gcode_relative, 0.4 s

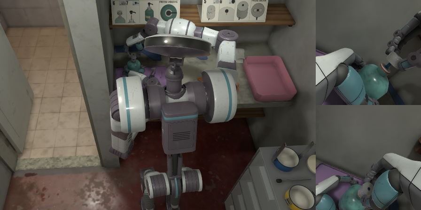R 717 109 183, 0 0 -100, 26 96 0, 30, tips 22 32 153, 34 83 155, 9 82 154. L 712 109 69, 95 -5 -31, -5 -100 0, 83, tips 22 -8 153, 30 -111 155, 6 -112 154. Base. Camera -676 232 1480, 59 -13 -80, -16 -99 4

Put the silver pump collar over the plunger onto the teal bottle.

T1 G91 G1 X0.4 Y0.6 Z-10.7 A0.3 B-0.5 C0.0 S15.2
T2 G91 G1 X0.0 Y0.0 Z0.0 A0.0 B0.0 C0.0 S67.0
T2 M100 (thumb) -0.1 -4.0 0.0
T2 M100 (index) 0.0 2.7 0.8
T2 M100 (middle) -0.1 2.1 0.1
